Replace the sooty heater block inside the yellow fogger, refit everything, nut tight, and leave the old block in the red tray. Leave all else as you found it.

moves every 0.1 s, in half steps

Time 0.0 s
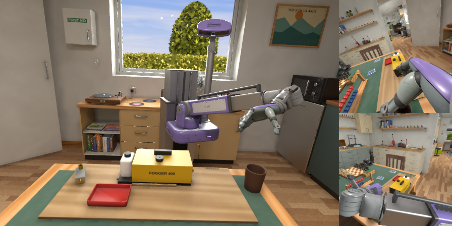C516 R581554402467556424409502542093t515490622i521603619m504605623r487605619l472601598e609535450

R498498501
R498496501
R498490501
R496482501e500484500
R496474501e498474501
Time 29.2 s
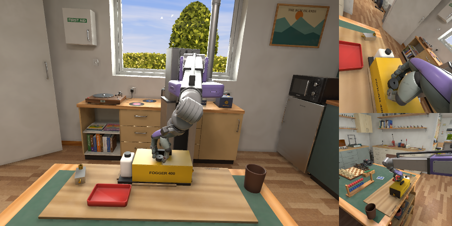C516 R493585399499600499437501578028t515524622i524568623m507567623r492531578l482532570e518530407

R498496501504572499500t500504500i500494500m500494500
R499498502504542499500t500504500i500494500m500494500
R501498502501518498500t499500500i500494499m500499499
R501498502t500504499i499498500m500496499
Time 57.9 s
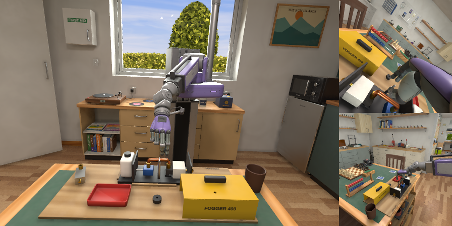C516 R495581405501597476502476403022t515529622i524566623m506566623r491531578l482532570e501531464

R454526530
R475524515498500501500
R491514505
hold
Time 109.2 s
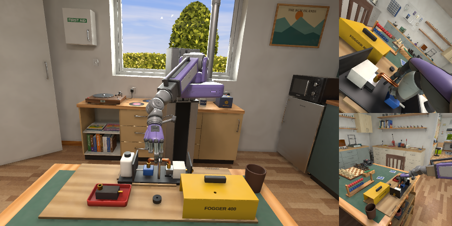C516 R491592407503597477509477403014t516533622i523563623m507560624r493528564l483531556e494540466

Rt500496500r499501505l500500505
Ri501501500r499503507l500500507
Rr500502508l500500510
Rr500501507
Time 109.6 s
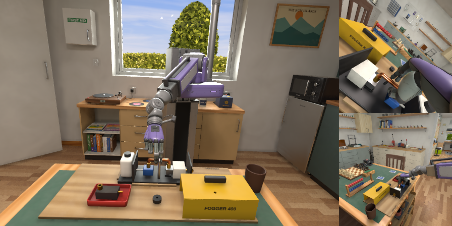C516 R491592407503597477509477403023t515529622i524566623m507566623r492531573l483531564e494540466

R500492500r500500505
R500480500
R504464499t500498500i500503500m500502500l500501502
R513448494
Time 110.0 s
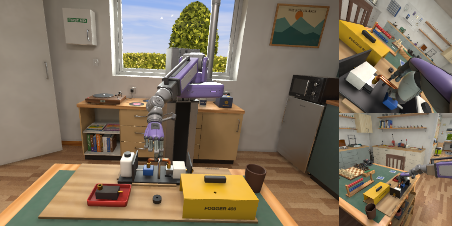C516 R491588407503597477509477403023t515528622i524566623m507567623r492531578l482532569e494537467

R532444481504502501500
R557452465509502502500
R578464451511502501500
R588476444511504501500
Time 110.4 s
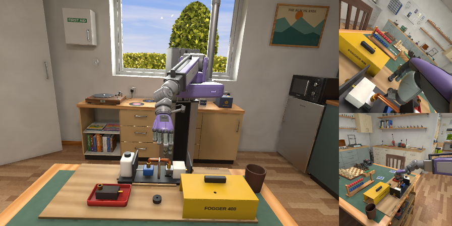C516 R502579401502598482508482402027t515527622i524569623m507568623r492531578l482532570e503528460

R592486443511504501500
R594494442513504501500
R592500443512504499500
R592506443512504499500
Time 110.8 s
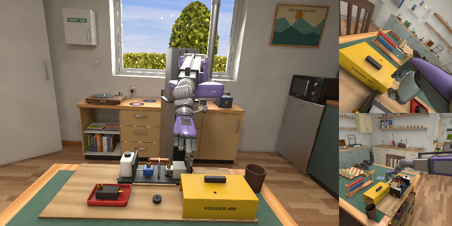C516 R520577389500600491505491400027t515527622i524569623m507568623r492531578l482532570e519524445

R589512446511502501500
R581516450509502502500
R564518461508502500500
R542518473
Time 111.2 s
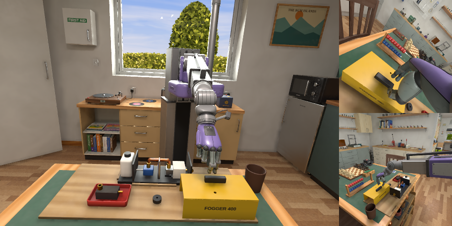C516 R536580380499600498503498400027t515527622i524569623m507568623r492531578l482532570e534526432

R521514488502500499500
hold
R500500500
hold
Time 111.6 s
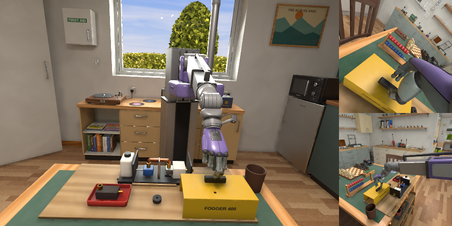C516 R540583377499600500503500400027t515527622i524569623m507568623r492531578l482532570e536527429

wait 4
R499498502
hold
hold
hold
R499512502
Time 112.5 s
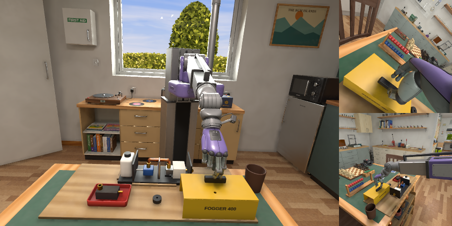C516 R540583377499600500503500400027t515527622i524569623m507568623r492531578l482532570e536527430

R499524502t500503500i500497500m500498500
R498530501t500506500i500494500m500495500
R498526501501500498500t500506500i500493500
R499514502t500506500i500494499m500495500
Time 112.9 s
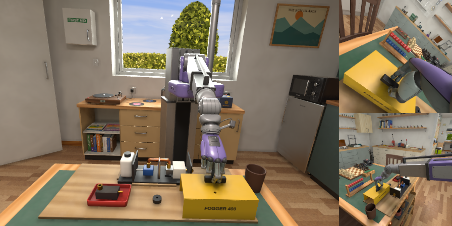C516 R540588377500600500503500400018t515531622i524564623m507564623r492531578l482532570e535532429

R501504502500500500500t500505500i500495499m500495500
R501500502t500505500i499500500m500495500
Rt500503499i499500500m500498499
Rt501510496i499496499m499496498r500500497l501500499
Rt502516493i499491498m499492496r500499496l501499496
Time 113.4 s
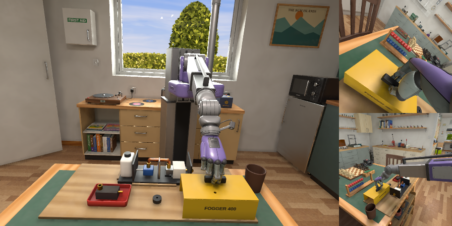C516 R540589377500600500503500400013t515534622i523562623m507562623r492531578l482532570e535532429

Rt502518492i499490498m499490496r500499496l502499496
Rt502518492i499489497m499489495r500499496l502499496
R498494501t502518492r500499496l502500496
R498490501r500499496l501499496
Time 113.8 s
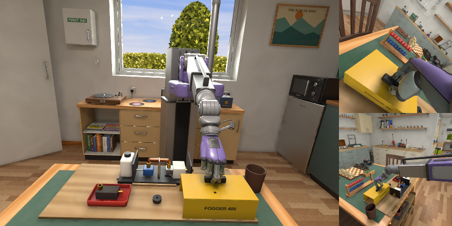C516 R540589377500600500503500400011t515535622i524561623m506561623r492530574l483531565e535532429

R501484502t502519492m500490496r500499496l501499496
R501484502r500499496l500499496
R500486500r500499496
R498490501r500499496
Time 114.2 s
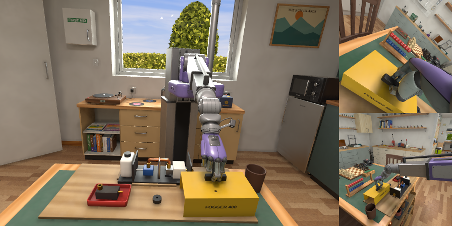C516 R540587377500600500503500400011t515536621i524561623m506562623r492528569l484530559e536531429

Rm499489495r500500496l500501498
hold
R501492502
R501478502t502518493r500500497
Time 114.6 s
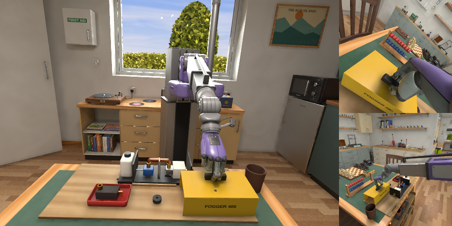C516 R540586377500600500503500400011t515536621i524561623m506562623r492528566l483531557e535530429

R499458502
R497434503
R493416506
R473414522
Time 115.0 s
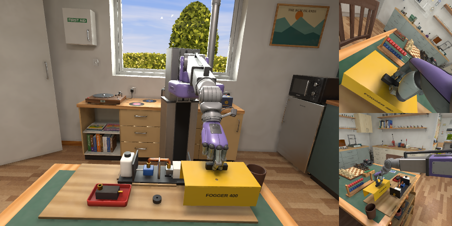C516 R540577377500600500503500400011t515535622i524561623m506561623r492528565l483531557e535520430

R451426539498500501500
R429444556496502501500
R419458565496502499500
R412470571496500501500
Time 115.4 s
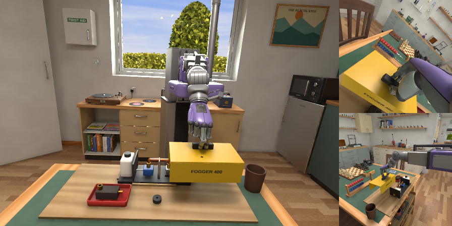C516 R526563388500600498502498400011t515535622i524561623m506561623r492528565l483531557e525511441

R412478571496500501500
R412486571496500501500
R412490571496500501500
R415498568496500501500
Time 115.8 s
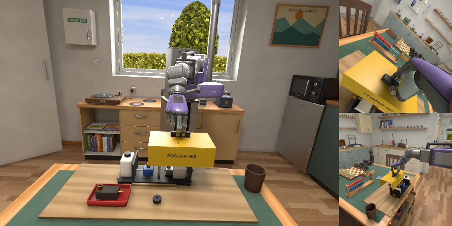C516 R511560400500600496503496400011t515535622i524561623m506561623r492528565l483531557e511509456

R424504561
R444510543499502502500
R464512527
R485508513
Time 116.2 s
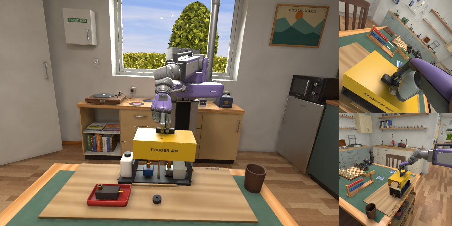C516 R496562411499600494502494400011t515535622i524561623m506561623r492528565l483531557e502511466

hold
hold
hold
hold
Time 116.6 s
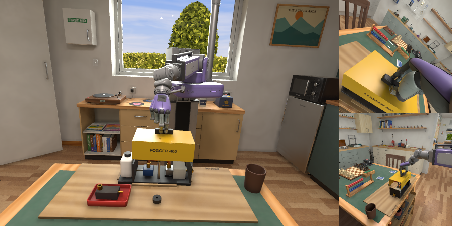C516 R496562412498600494502494400011t515535622i524561623m506561623r492528565l483531557e501511466

R499500490506500498500
R500504479512502497500
R501510475514504498500
R501514481513502501500
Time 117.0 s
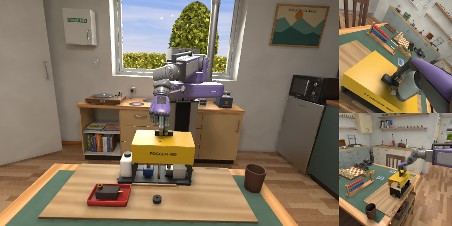C516 R496564409500600501500501400011t515535622i524561623m506561623r492528565l483531557e501511460

R501518489508500500500
R499518498
R500512506500500500500
R499506511
